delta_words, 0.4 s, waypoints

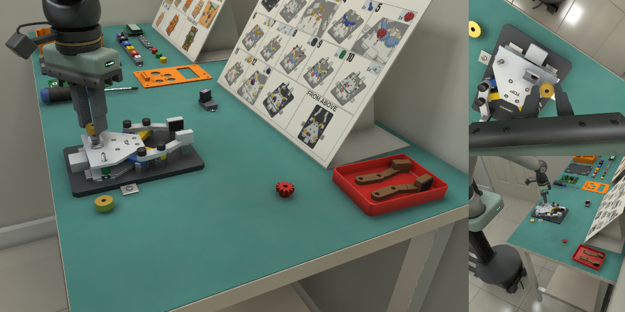R -221 301 590, 1 100 0, -88 1 48, 23. Camera 363, 1 52 85, 100 -3 0

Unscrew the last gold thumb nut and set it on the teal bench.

R left 1 up 15 away 1 cw 4 close 22
